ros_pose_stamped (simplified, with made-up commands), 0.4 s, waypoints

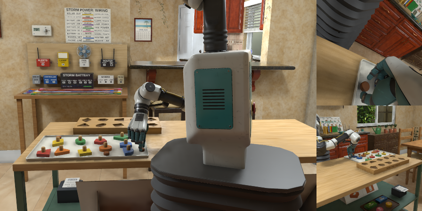R 343 -286 25, 0 0 -100, -16 99 0, 18, tips 15 24 124, 15 70 125, 7 43 74, -10 40 66, -22 39 59. Base. Camera -95 854 461, 30 -93 -21, -95 -31 2
pose: {position: {x: 0.3434, y: -0.2860, z: 0.0250}, orientation: {x: 0.082, y: -0.997, z: -0.002, w: 0.001}}
gripper: {position: 0.0178}
thumb: {thumb_x: 0.0153, thumb_y: 0.0238, thumb_z: 0.1240}
index: {index_x: 0.0152, index_y: 0.0698, index_z: 0.1251}
middle: {middle_x: 0.0066, middle_y: 0.0434, middle_z: 0.0740}
ring: {ring_x: -0.0098, ring_y: 0.0401, ring_z: 0.0663}
little: {little_x: -0.0216, little_y: 0.0391, little_z: 0.0592}
base: {forward: 0.0000, left: 0.0000, turn_left: 0.000}

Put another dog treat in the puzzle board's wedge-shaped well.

pose: {position: {x: 0.3439, y: -0.2859, z: 0.0186}, orientation: {x: 0.082, y: -0.997, z: -0.001, w: 0.000}}
gripper: {position: 0.0110}
thumb: {thumb_x: 0.0153, thumb_y: 0.0278, thumb_z: 0.1239}
index: {index_x: 0.0152, index_y: 0.0642, index_z: 0.1252}
middle: {middle_x: 0.0066, middle_y: 0.0434, middle_z: 0.0741}
ring: {ring_x: -0.0098, ring_y: 0.0403, ring_z: 0.0660}
little: {little_x: -0.0213, little_y: 0.0386, little_z: 0.0595}
